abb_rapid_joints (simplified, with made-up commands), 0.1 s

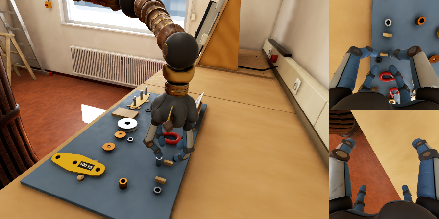R joints 1 98 86 120 81 90 139, 353 -671 1252, 1 -1 -100, 17 -99 1, 195, tips 0 -110 179, 109 0 179, 0 109 179, -109 0 179. L joints 2 85 -101 65 -91 78 -72, 747 -134 1042, 1 0 -100, -73 -69 -1, 55, tips 0 37 178, 37 0 178, 0 -38 178, -36 0 178. Torso joints 487. Base. Camera 771 -603 1416, -9 88 -47, 99 15 8
T_ROB_R: MoveAbsJ [1.3,98.4,85.7,119.6,81.5,89.6,139.0], v10, fine, tool0;
T_ROB_R: g_MoveTo 195.4;
T_ROB_R: Set_thumb [0.0,-109.6,178.9];
T_ROB_R: Set_index [109.4,0.0,179.0];
T_ROB_R: Set_middle [0.0,109.4,179.0];
T_ROB_R: Set_ring [-109.4,0.0,179.0];
T_ROB_L: MoveAbsJ [1.8,84.6,-100.8,65.5,-91.1,77.5,-72.1], v10, fine, tool0;
T_ROB_L: g_MoveTo 55.0;
T_ROB_L: Set_thumb [0.0,37.0,178.3];
T_ROB_L: Set_index [37.4,0.0,178.0];
T_ROB_L: Set_middle [0.0,-37.6,178.0];
T_ROB_L: Set_ring [-36.2,0.0,178.1];
Set_torso [487.4];
Set_base [0.0,0.0,0.0];

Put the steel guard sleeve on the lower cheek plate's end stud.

T_ROB_L: MoveAbsJ [2.7,84.6,-101.2,68.3,-91.6,77.4,-61.6], v150, fine, tool0;
T_ROB_L: g_MoveTo 46.9;
T_ROB_L: Set_thumb [0.0,36.0,178.3];
T_ROB_L: Set_index [36.4,0.0,178.0];
T_ROB_L: Set_middle [0.0,-36.6,178.0];
T_ROB_L: Set_ring [-35.2,0.0,178.1];
Set_base [0.0,-0.1,0.0];
